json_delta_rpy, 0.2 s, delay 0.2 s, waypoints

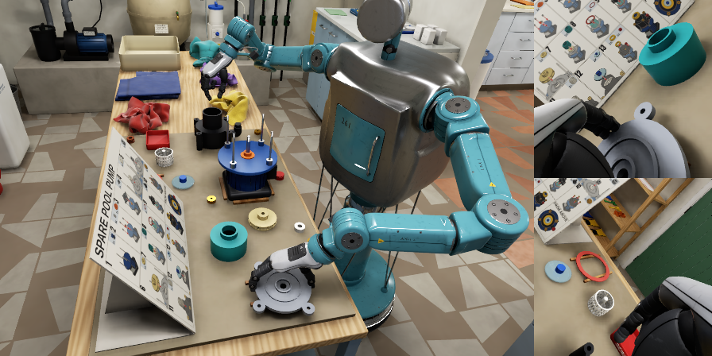R 427 -389 214, -1 0 -100, 100 0 -1, 10, tips 15 29 124, 16 65 125, 6 43 74. L 589 252 48, 4 -3 -100, -86 50 -5, 96, tips 15 21 118, 22 -109 122, 4 -111 123. Base. Camera 954 649 735, -48 -65 -59, -83 55 7

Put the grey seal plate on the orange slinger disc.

{"right": {"position": {"x": -0.2, "y": 0.0, "z": -0.3}, "rotation": {"roll": -0.1, "pitch": 0.2, "yaw": 0.0}, "thumb": {"thumb_x": -0.1, "thumb_y": 0.1, "thumb_z": 0.0}, "index": {"index_x": -0.2, "index_y": 0.3, "index_z": 0.5}, "middle": {"middle_x": 0.0, "middle_y": 0.1, "middle_z": 0.2}}, "left": {"position": {"x": 0.1, "y": -0.4, "z": 9.8}, "rotation": {"roll": 0.6, "pitch": -0.4, "yaw": 0.0}, "thumb": {"thumb_x": -2.0, "thumb_y": -11.3, "thumb_z": 3.0}, "index": {"index_x": -2.0, "index_y": 19.0, "index_z": 3.7}, "middle": {"middle_x": 1.4, "middle_y": 11.8, "middle_z": 1.8}}, "base": {"forward": 0.2, "left": 0.2, "turn_left": 0.0}}
